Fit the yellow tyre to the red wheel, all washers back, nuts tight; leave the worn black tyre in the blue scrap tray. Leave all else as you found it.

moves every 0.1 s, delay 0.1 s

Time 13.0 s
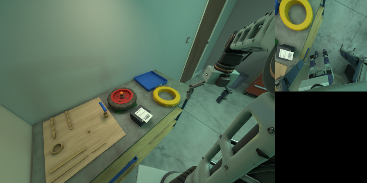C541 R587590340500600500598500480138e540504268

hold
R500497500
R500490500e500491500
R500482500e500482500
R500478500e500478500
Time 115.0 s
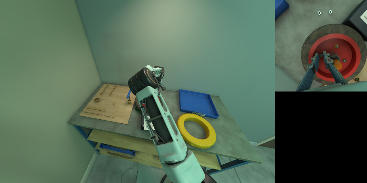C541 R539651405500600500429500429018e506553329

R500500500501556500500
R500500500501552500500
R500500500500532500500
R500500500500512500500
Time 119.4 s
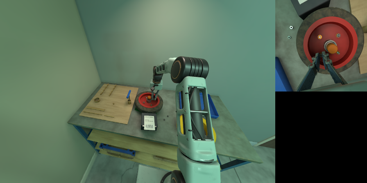C541 R539650405500600501403500524012e544539327

R500487500500509501500
R502475499500520501500
R509475493500533500500
R517485486500544500500
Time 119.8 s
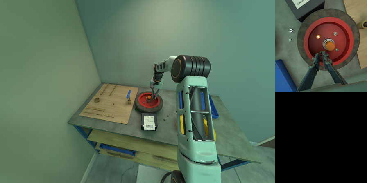C541 R539645405500600501407500538012e544537325

R525493480499549501500e496484486
R530497477499549501500
R532500475500550500500
R532501475500550500500
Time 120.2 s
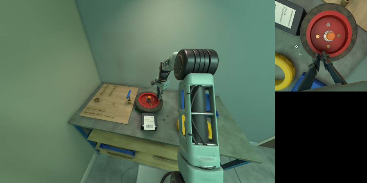C541 R549640397499600500452499588012e542530319

R531501475499549500500
R530502477499549500500
R527506480500549500500
R522511483500549500500e493500501
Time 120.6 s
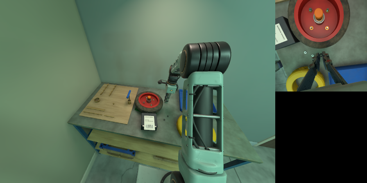C541 R562641386500600501525500597012e543525314

R517518487499548500500
R512525491499549500500
R507532495500549500500
R503535498501548500500
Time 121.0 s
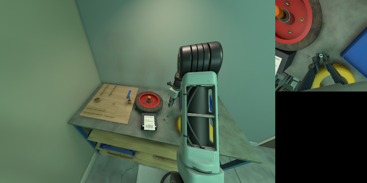C541 R570649380500600500584500554012e540527316

R501537499500547500500
R500536500500544500500e486523519
R500526500500529500500
R500516500501514500500
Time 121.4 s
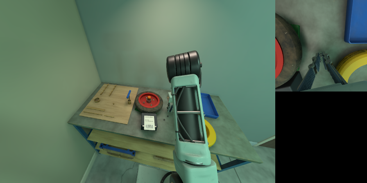C541 R571664380500600500599500487012e536536324

R500508500501505500500
R500504500500501500510
R500501500500500500509
hold
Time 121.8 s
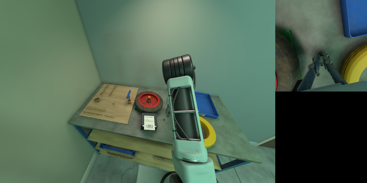C541 R571669380500600500597500474012e535539327

hold
hold
hold
R499488500500504500500
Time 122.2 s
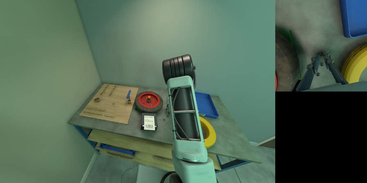C541 R571669380500600501597500474020e535539327

R499473500500511500500
R500458500500521500500
R500451500500530500500
R496448501500535500500
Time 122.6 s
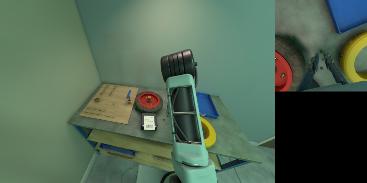C541 R571655380500600501588500452021e532534322

R490451502499538500500
R479458506499542500500e474494488
R467469510500544500500e469500491
R456482513500542501500e467505495
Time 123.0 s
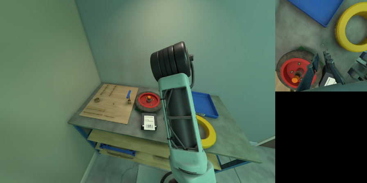C541 R565636382500600501546500411021e523528315

R451492515500538501500
R449499515500536500500
R449500515500535500500
R449500514500534501500
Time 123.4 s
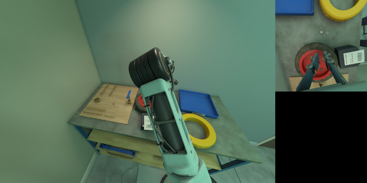C541 R544632388500600500491500400021e509531313

R450501515500535501500
R450504515500536500500
R453508514500537500500e473524502
R467518510501534501500e478524504
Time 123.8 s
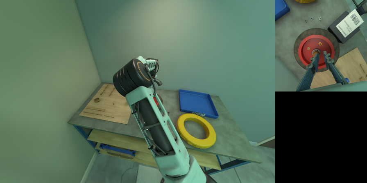C541 R522633394501600500442500419021e497539314

R482526506501530501500
R493520502501519501500
R498508501500507501500
hold
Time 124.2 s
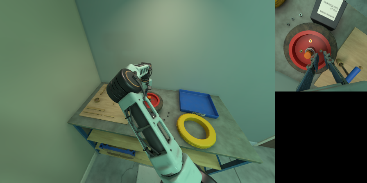C541 R515641396500600500417500444021e490547315

R501501500500500500500
hold
hold
hold
R500508499500499500497
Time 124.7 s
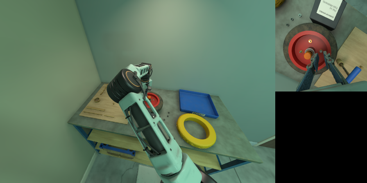C541 R515641397500600500417500445021e490548316

R501517498
R501521498500499500500
R501519500
R500515500
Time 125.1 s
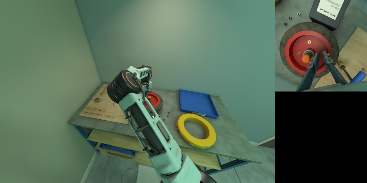C541 R515647396500600500417500444018e490549317

R500510500
R500505500
R500503500
R500501500
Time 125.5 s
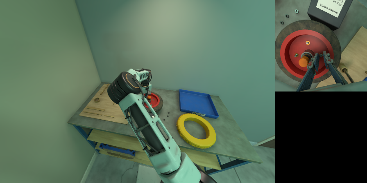C541 R515652396500600500418500443018e490551318

hold
R500500500500500500482
R500500500
hold
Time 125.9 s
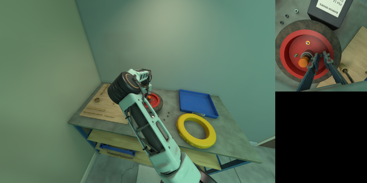C541 R515652396500600500418500443016e490551318

hold
hold
hold
hold
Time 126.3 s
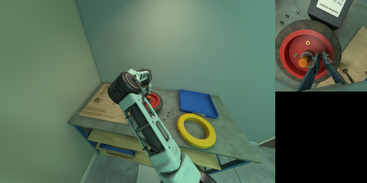C541 R515652396500600500418500443012e490551318

hold
R500500500500478500500
R500500500500456500500e508491500
R500500500500448500500
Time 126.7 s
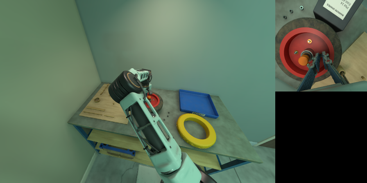C541 R515652396500600500432500427012e491551318

R500500500500446499500
R500500500500446499500
R500500500500446500500e512491501
R500500500499447500500
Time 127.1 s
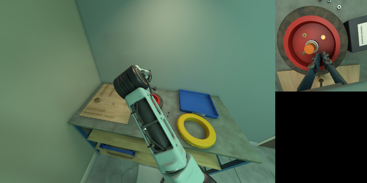C541 R515652396500600501505501400012e496546318

R500500500499447500500
R500500499500447500500
R500500499500447499500
R500500499499448499500
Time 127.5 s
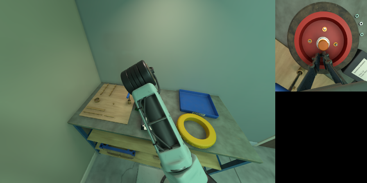C541 R515652396500600501575501433012e502542319

R500500500499447500500e513495503
R500500499499446500500
R500500499499447499500
R500500499499447499500
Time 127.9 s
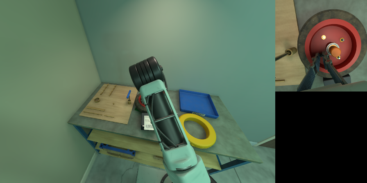C541 R515652396500600501600500507012e508539320

R500500499500448499500
R500500499500447500500
R500500500499447500500e513498503
R500500500500447499500
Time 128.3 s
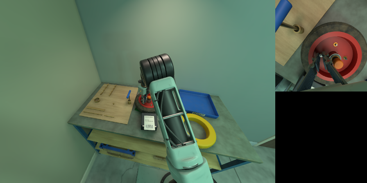C541 R515652396500600501565500576012e515536321

R500500500500447499500
R500500500500446499500
R501500500500447500500
R501501500499448500500
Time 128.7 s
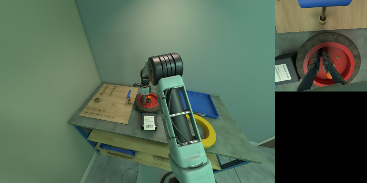C541 R515652396500600501491499600012e521535322

R501501500500448499500
R500501500500448499500e512500502
R500501500500451499500
R500501500500468500500
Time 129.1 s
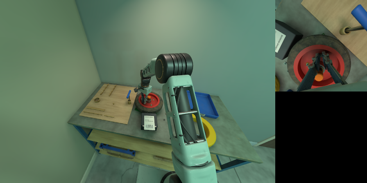C541 R515652396500600501423500564012e528535323

hold
hold
R500501500500500500500
R500501500500500500510
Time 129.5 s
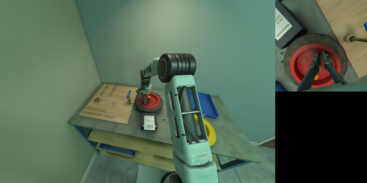C541 R515652396500600501413500549012e531535323

R500501500500501500507
R500500500500506500500
R500499500500524500500
R500499500500543500500
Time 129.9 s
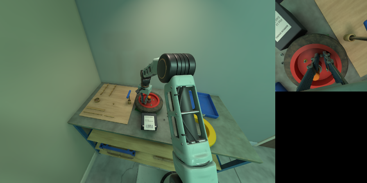C541 R515652396500600500417500555019e530535323

R499500500500552501500
R499500501500553501500e482501497
R500500501500553500500
R500500500500554500500
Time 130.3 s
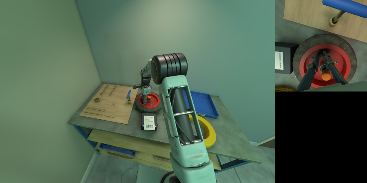C541 R515652396500600500478499598019e524535322

R500500499500554500500
R500500499500553500500
R500500500500554500500
R500500500500554501500e482505498
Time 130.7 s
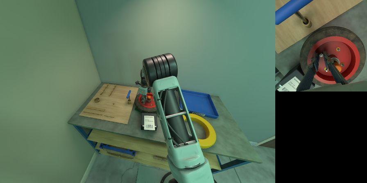C541 R515652396500600500555500583019e518536321

R500500500500553501500
R500501500500552500500
R500500500500553500500
R500500500500554500500
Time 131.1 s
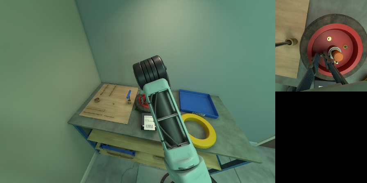C541 R515652396500600500598500518019e510538320

R500500500500554500500
R500500500500553500500e483508498
R500500500500554500500
R500501500501553500500
